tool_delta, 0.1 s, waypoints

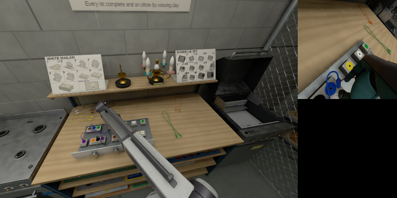R -293 751 616, -18 98 -11, 91 20 35, 7, tips 15 29 122, 15 66 123, 6 37 87, -8 32 78, -18 32 70. Base. Camera 825, 0 61 79, 100 0 0

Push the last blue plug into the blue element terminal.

R504501505500500502499t500500500i500500500m500500500r500500499l500500501 B500501500
